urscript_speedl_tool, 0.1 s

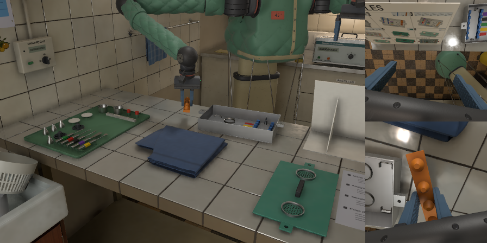R 18 491 1340, 0 100 0, -100 0 4, 27. L 627 192 1199, 0 100 0, -74 0 67, 110. Base. Camera 589, 0 40 92, 100 0 0

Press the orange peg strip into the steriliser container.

speedl(in_tool([-0.029, -0.228, 0.038, -0.03, 0.00, 0.77]), a=5) # right
rq_move(254) # right
speedl(in_tool([0.000, 0.000, 0.000, 0.00, 0.00, 0.00]), a=5) # left
rq_move(0) # left
set_base([0.000, 0.000, 0.00])
